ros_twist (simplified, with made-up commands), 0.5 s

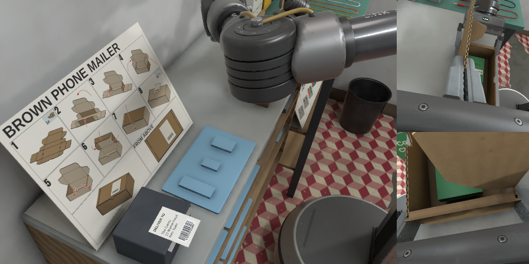R 474 -94 875, 2 73 -68, 100 -3 0, 105. L 529 41 1044, -1 -85 -53, -100 2 -2, 2. Base. Camera 281 895 1524, 29 -65 -70, -90 -43 2

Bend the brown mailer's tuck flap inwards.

right_twist: {linear: {x: 0.000, y: 0.000, z: 0.000}, angular: {x: 0.00, y: 0.00, z: 0.00}}
right_gripper: {position: 0.097}
left_twist: {linear: {x: -0.026, y: 0.000, z: -0.006}, angular: {x: -0.01, y: -0.72, z: 0.01}}
left_gripper: {position: 0.000}
cmd_vel: {linear: {x: 0.000, y: 0.000}, angular: {z: 0.000}}
